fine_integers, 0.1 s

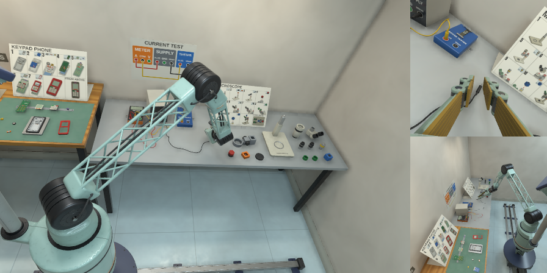R 854 -499 805, 77 17 -62, 47 -80 37, 26. Base. Camera -419 -396 1940, 73 -5 -69, 10 -98 17
85361,-49851,80509,25573,9330,13117,2565,0,0,0

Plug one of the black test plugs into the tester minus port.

85313,-51314,79853,27040,6228,13741,2565,0,-3,4
